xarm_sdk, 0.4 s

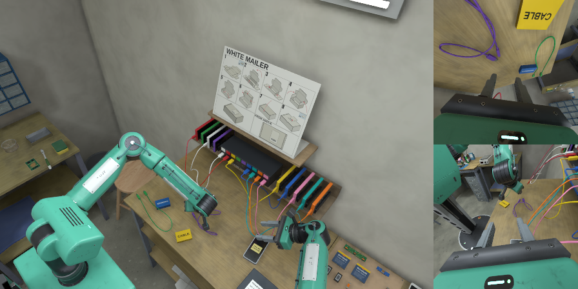R 610 -255 251, -30 83 -48, 94 34 0, 51. L 572 100 102, 14 62 -77, -82 51 26, 42. Base. Camera 72 -541 1256, 52 50 -69, 69 -73 -1
right.set_servo_cartesian([609.9, -255.5, 250.7, 179.6, -61.6, 110.3])
right.set_gripper_position(392)
left.set_servo_cartesian([572.2, 100.0, 101.8, 161.2, 35.2, -133.0])
left.set_gripper_position(322)
base.move(0.0, 0.0, 0.0)

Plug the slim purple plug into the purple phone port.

right.set_servo_cartesian([610.2, -255.9, 250.2, 179.7, -61.6, 110.3])
left.set_servo_cartesian([585.9, 105.1, 84.0, 176.1, 30.5, -115.2])
base.move(0.1, -0.1, 0.0)
